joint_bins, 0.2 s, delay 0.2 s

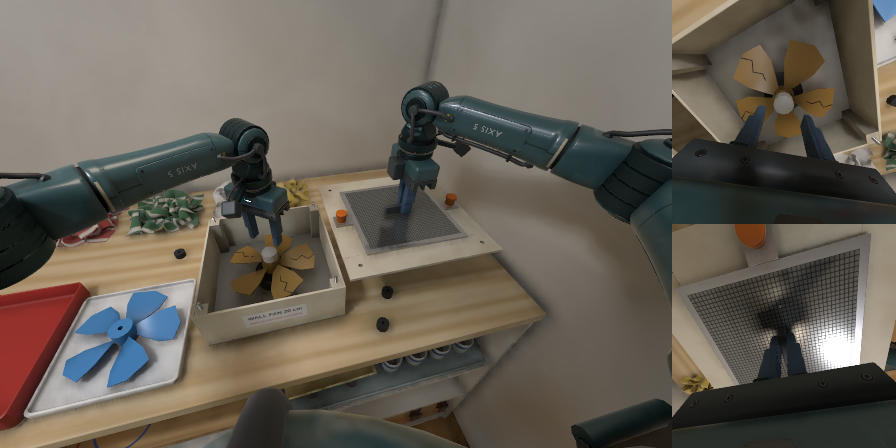R joints 89 45 -84 82 -91 95 -53, 534 -266 188, 0 0 -100, -100 -1 0, 9. L joints 89 11 -91 65 -91 89 -162, 551 35 146, 1 1 -100, 59 80 1, 50. Torso joints 415. Base. Camera 112 -19 532, 74 -17 -65, -22 -98 0

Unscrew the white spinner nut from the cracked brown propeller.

128 128 128 128 128 128 128 0 123 128 126 127 125 123 128 115 128 128 128 128
